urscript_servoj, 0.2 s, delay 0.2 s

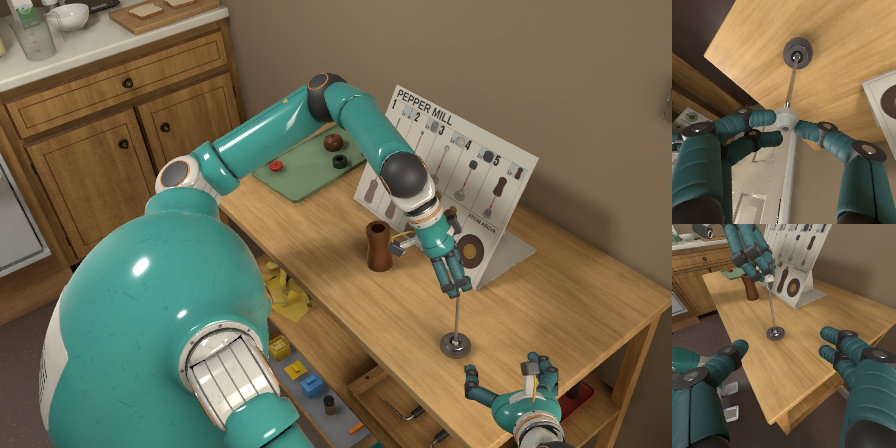R joints 40 55 35 101 115 -96 45, 469 -319 158, 25 89 -37, 96 -27 0, 80, tips 0 -49 146, 12 48 147, -12 48 147. L joints 141 34 -81 95 93 -71 -20, 493 -143 172, 32 -29 -90, 43 89 -14, 14, tips 0 20 131, 12 -16 131, -12 -8 129. Torso joints 348. Base. Camera 92 -820 960, 21 74 -64, 94 -33 -8
servoj([0.7048, 0.9538, 0.6087, 1.7700, 2.0125, -1.6821, 0.7805]) # right
rq_move(94) # right
set_thumb([0.000, -0.049, 0.146]) # right
set_index([0.012, 0.048, 0.147]) # right
set_middle([-0.012, 0.048, 0.147]) # right
servoj([2.4550, 0.6014, -1.4160, 1.6552, 1.6217, -1.2367, -0.3445]) # left
rq_move(226) # left
set_thumb([0.000, 0.020, 0.131]) # left
set_index([0.012, -0.016, 0.131]) # left
set_middle([-0.012, -0.008, 0.129]) # left
set_torso([0.348])
set_base([0.000, 0.000, 0.0000])

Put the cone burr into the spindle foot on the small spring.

rq_move(93) # right
set_thumb([0.000, -0.049, 0.145]) # right
servoj([2.4394, 0.5983, -1.4239, 1.6656, 1.6024, -1.2258, -0.3331]) # left
rq_move(254) # left
set_thumb([0.000, 0.014, 0.128]) # left
set_index([0.012, -0.009, 0.128]) # left
set_middle([-0.012, -0.009, 0.129]) # left
